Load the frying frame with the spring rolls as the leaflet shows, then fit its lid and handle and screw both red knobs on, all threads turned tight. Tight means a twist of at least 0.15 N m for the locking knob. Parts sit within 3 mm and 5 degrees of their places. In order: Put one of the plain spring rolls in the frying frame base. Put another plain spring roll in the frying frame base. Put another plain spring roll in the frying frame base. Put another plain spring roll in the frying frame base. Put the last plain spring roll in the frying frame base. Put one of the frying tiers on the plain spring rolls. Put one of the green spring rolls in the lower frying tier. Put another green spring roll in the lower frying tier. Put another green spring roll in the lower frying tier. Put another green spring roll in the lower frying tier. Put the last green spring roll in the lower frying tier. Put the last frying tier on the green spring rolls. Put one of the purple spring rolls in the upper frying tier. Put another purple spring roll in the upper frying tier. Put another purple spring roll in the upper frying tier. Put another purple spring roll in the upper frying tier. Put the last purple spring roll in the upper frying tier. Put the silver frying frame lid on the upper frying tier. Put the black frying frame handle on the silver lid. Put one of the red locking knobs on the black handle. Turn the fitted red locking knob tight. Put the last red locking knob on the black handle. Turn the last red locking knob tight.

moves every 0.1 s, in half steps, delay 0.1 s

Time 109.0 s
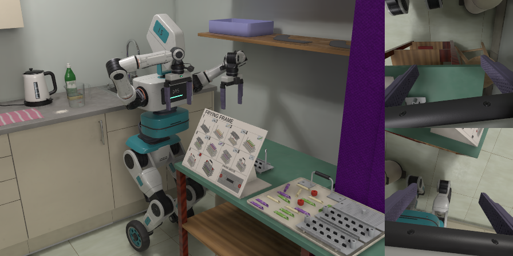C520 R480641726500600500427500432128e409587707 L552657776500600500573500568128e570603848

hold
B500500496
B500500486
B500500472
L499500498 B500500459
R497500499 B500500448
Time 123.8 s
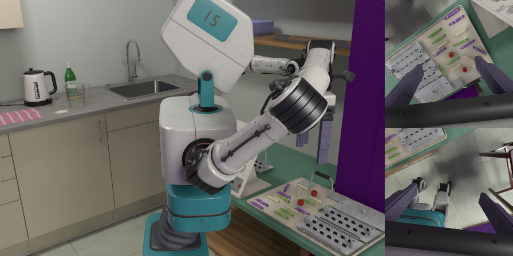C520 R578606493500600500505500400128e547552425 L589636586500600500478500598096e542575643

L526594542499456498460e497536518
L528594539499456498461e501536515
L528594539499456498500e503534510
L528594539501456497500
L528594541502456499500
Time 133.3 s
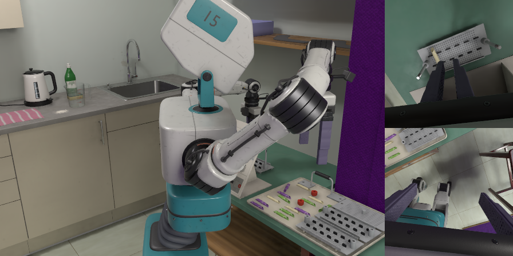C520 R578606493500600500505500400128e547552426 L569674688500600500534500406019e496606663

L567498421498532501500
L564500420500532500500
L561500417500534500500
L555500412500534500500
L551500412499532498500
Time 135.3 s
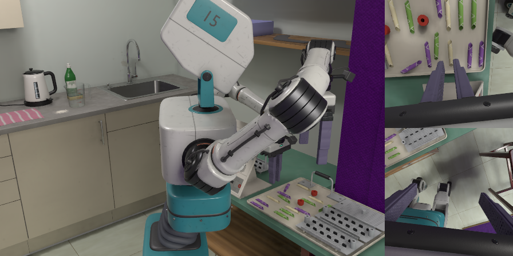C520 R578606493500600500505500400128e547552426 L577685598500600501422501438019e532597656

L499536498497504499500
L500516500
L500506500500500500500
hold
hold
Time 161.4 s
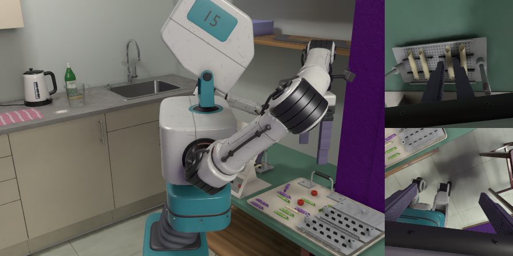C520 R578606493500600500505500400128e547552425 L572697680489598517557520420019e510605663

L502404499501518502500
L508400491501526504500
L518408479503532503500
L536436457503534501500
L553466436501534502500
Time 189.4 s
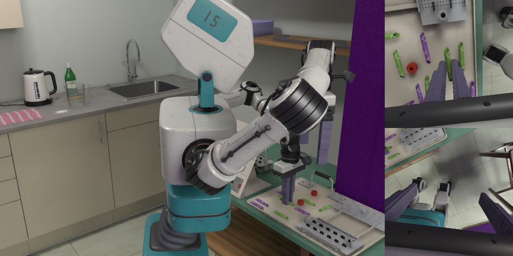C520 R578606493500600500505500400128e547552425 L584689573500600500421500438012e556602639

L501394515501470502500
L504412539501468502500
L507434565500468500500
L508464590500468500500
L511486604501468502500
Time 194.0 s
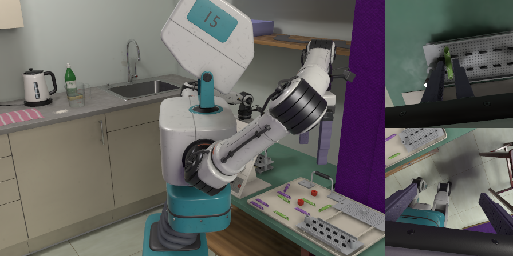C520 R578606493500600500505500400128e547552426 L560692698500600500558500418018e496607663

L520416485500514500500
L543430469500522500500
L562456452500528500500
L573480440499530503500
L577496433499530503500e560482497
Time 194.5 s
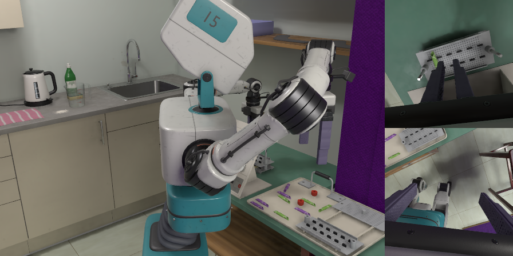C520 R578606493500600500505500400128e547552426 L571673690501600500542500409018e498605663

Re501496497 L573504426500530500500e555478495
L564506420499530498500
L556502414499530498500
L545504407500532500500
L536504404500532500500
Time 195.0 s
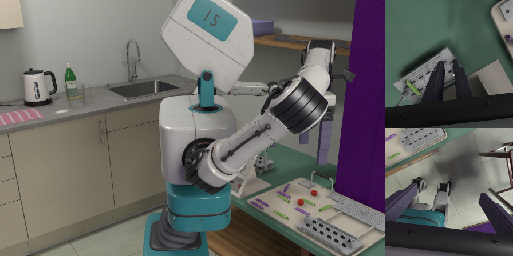C520 R578606493500600500505500400128e547552425 L588674670500600500517500401018e513601662

L528504400497530499500
L519504397497530499500e527488491
L511504398500530500500
L504502398500530500500
L495504396498532501500
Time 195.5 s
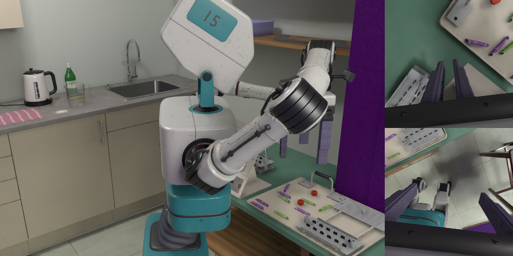C520 R578606493500600500505500400128e547552426 L595675643500600501487501401018e522599660

L489504396498532501500
L487504397498530501500
L483504398498530501500
L480504399498530501500e538488481
L473504399498530501500e539484479
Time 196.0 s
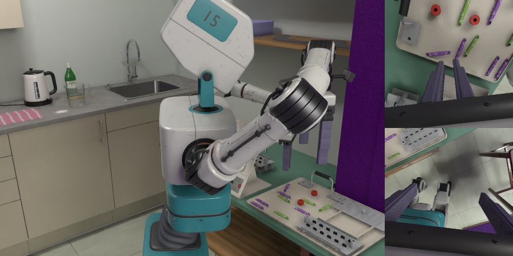C520 R578606493500600500505500400128e547552426 L591676611500600501455501411018e531598656

L471504400498532501500
L470504401500530500500
L466506404500530500500
L467516406498532501500
L468528409498530501500
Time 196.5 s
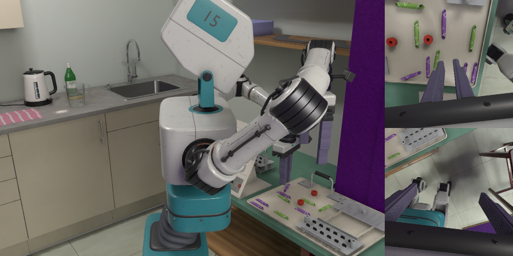C520 R578606493500600500505500400128e547552426 L583678584500600501431501428018e545595648

L474546426498526501500e551512456
L481560447498520501500
L491552471498512501500
L497534490
L499516498
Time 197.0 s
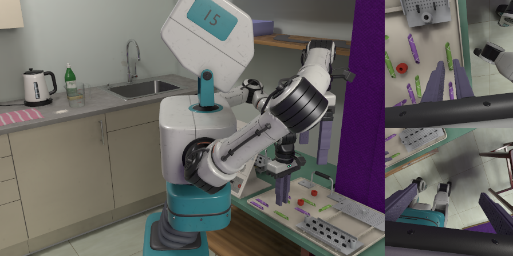C520 R578606493500600500506500400128e547552425 L578691569500600501418500442018e557599637

L500506500
hold
hold
hold
L500518500500502500500
L500538500
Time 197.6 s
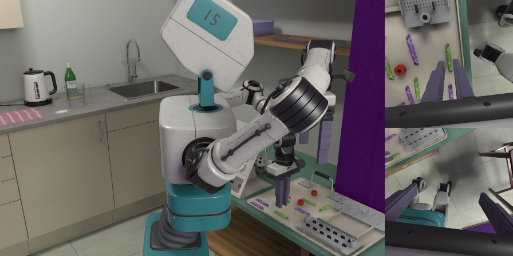C520 R578606493500600500505500400128e547552425 L578692568500600500418500442018e558601637

L499544498
L500540500
L500528500
L500514500
hold
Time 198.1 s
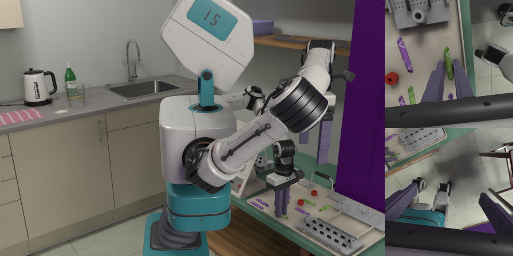C520 R578606493500600500505500400128e547552425 L578702568500600500418500443018e559606635

hold
L500498500500500500496
hold
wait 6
L500500500500500500497
hold
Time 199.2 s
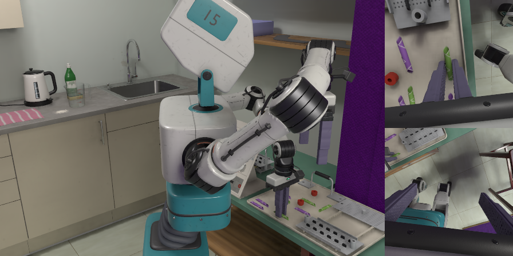C520 R578606493500600500505500400128e547552425 L578702568500600500418500443014e559606635

hold
hold
hold
hold
L500480500
Re500502500 L503454501500498500500e494470506
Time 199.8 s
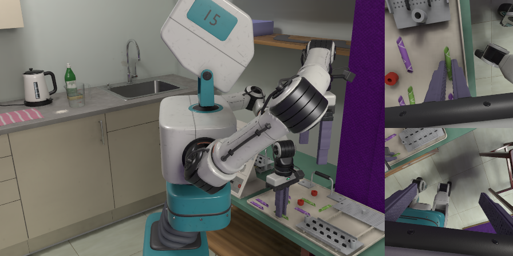C520 R578606493500600500505500400128e547552425 L578702568500600500418500443012e559606635

L508430512500492500500
L516422529500482500500
L529436551500472500500
L543456572500464500500
L548472583500460500500
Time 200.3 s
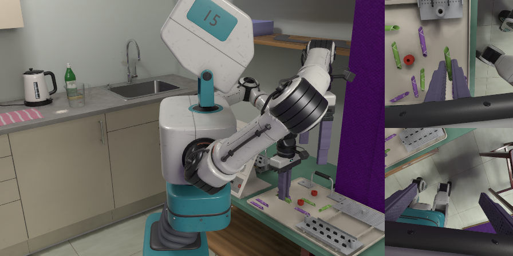C520 R578606493500600500505500400128e547552425 L582685575501600500426500432012e553598642

L546480590501460502500
L541484592501460502500
L535484594502460499500e462496525
L530484598502460499500e456492527
L522482600502460499500
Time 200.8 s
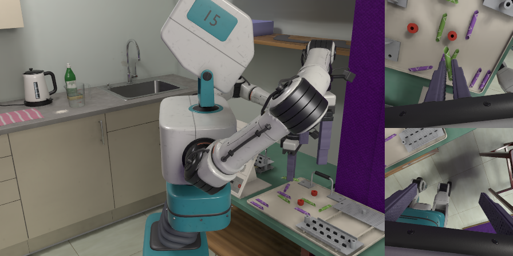C520 R578606493500600500505500400128e547552425 L593679600500600500457500410012e541597651

L514482601502460499500
L507482599500460500500
L499482599500460500500
L491484600502460499500
L480484599502460499500
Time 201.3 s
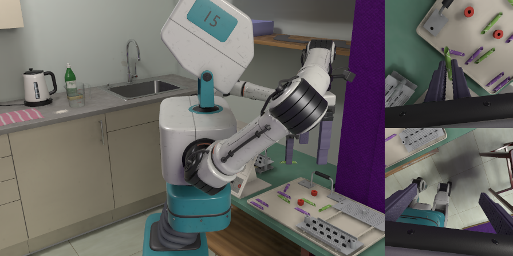C520 R578606493500600500506500400128e547552425 L596674627500600499495499400012e528598658

L474482599502460499500
L467482597503462501500
L461484593501462502500
L455486588500460500500
L450488586502460499500
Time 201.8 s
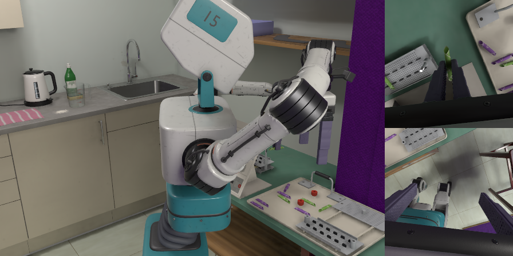C520 R578606493500600500505500400128e547552425 L588670654500600499533499405012e514601662

L452498579503466501500
L459510568501474502500
L474520544500486500500
L489524518502494499500
L497516505
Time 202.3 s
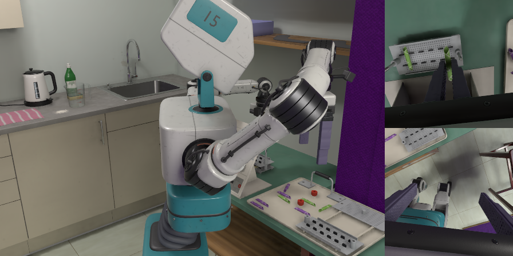C520 R578606493500600500505500400128e547552425 L577670674500600499557499418012e502604663

hold
L500500500
hold
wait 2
L499522498
L499548498
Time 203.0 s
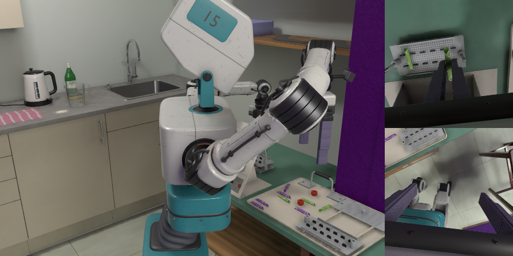C520 R578606493500600500505500400128e547552425 L576672674500600500558500419012e502604663

L497570499
L500580500
L500568500
L500546500
L498526501
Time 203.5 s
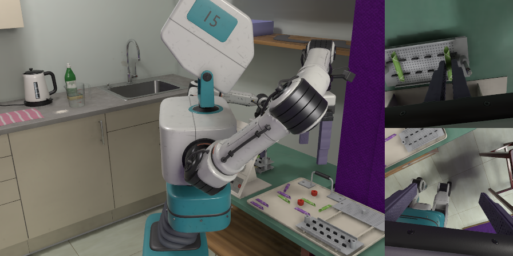C520 R578606493500600500505500400128e547552425 L576689674500600500558500419012e504605663

L500514500500502500507
hold
L500502500
hold
hold
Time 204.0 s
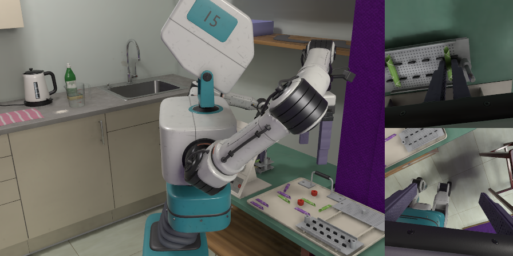C520 R578606493500600500505500400128e547552425 L576694674500600500558500418012e505606663

hold
hold
hold
L500474500
L500446500
L501418497
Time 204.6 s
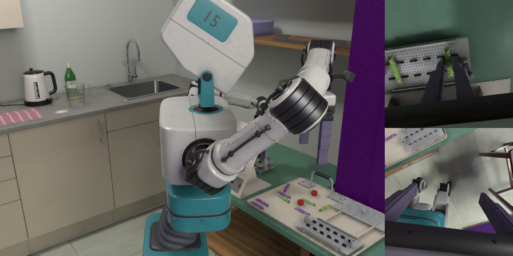C520 R578606493500600500505500400128e547552425 L576690674500600500558500418019e504605663

L503404495
L512414486
L522436472
L536470450
L548498429
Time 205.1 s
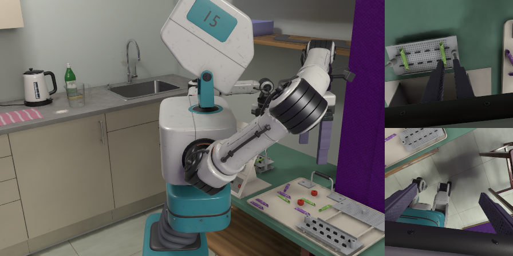C520 R578606493500600500505500400128e547552426 L580669669501600500558500418019e504604663

L559512416500498500500
L561514411
L559514409e568484482
L556514408
L554512407
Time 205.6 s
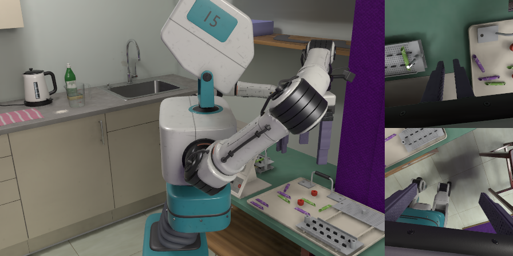C520 R578606493500600500505500400128e547552426 L596672646500600501558501419019e520601660

L550514404
L550514404
L548514402
L545512399
L543512400
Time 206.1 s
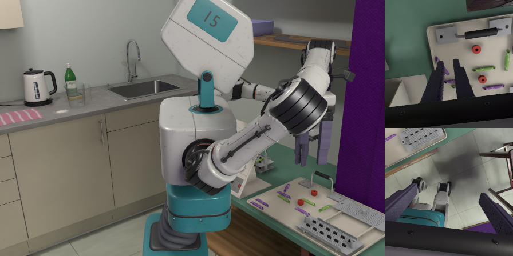C520 R578606493500600500505500400128e547552426 L610676619500600501558501419019e540600651

L538514399e566496445
L536514398
L534514398
L528520400
L523538417
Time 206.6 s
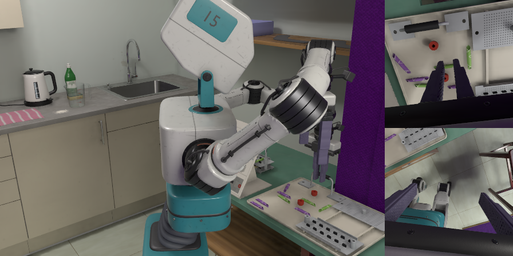C520 R578606493500600500505500400128e547552426 L620680590500600500558501419019e559600635

L518554439499498498500
L510552467
L504538486
L501518497
hold
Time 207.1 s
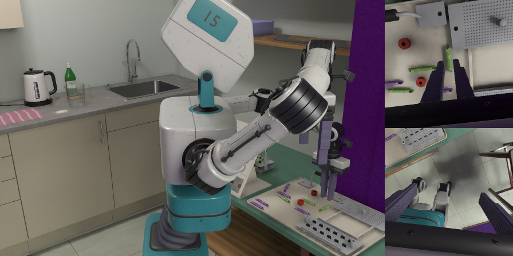C520 R578606493500600500506500400128e547552426 L623692579500600500559500419019e567606624

L500500500
L500500500
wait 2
L500520500500504500500
L498540501500506500500
L498546501
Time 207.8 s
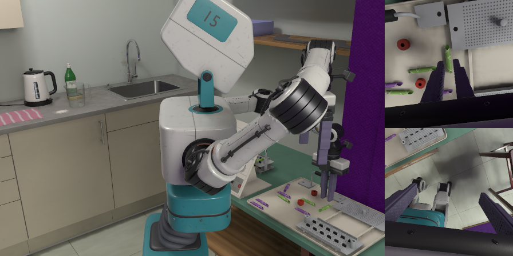C520 R578606493500600500505500400128e547552425 L624693579501600500558500419019e566607624

L500540500
L500526500
L500514500
hold
hold
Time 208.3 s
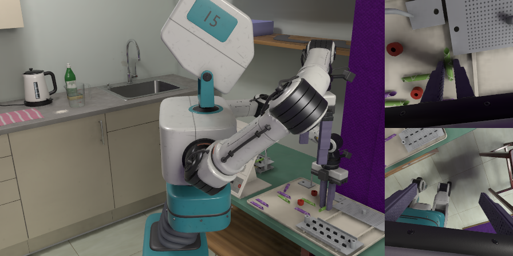C520 R578606493500600500505500400128e547552425 L623702579500600500557500418019e567612623

L500500500500500500493
hold
hold
hold
hold
hold
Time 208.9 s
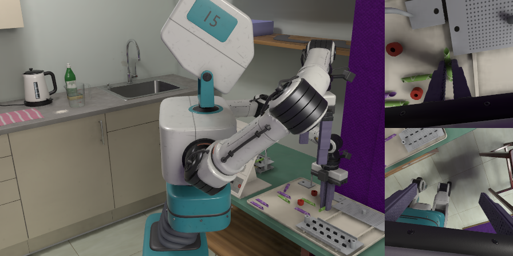C520 R578606493500600500505500400128e547552425 L623703579500600500557500418012e567612623

hold
hold
L500478500
L499454503
L492434515
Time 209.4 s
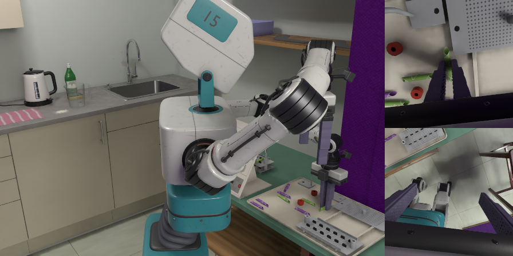C520 R578606493500600500505500400128e547552425 L623701579500600500557500418012e567611623

L482428535
L471438558
L461454574e450468565
L456468584
L455476588
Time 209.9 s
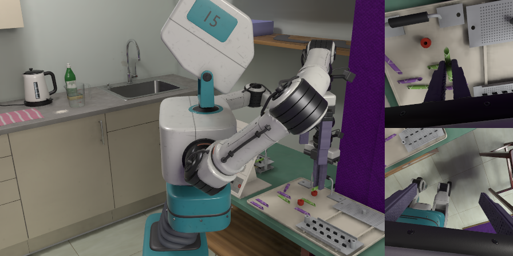C520 R578606493500600500505500400128e547552425 L617684591501600500557500418012e558602636

L454482591
L454484591
L453486589
L453486589
L452486591
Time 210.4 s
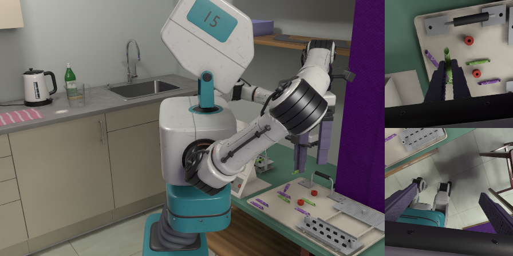C520 R578606493500600500505500400128e547552426 L605679613501600500557499418012e539601652

L453486589
L453484589501498502500
L453484589
L454486591
L454486591
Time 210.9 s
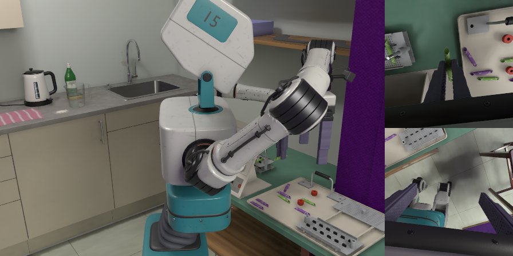C520 R578606493500600500505500400128e547552426 L591675640501600500558499418012e518602661

L454486591
L454486591
L453486589
L453486589
L454488591
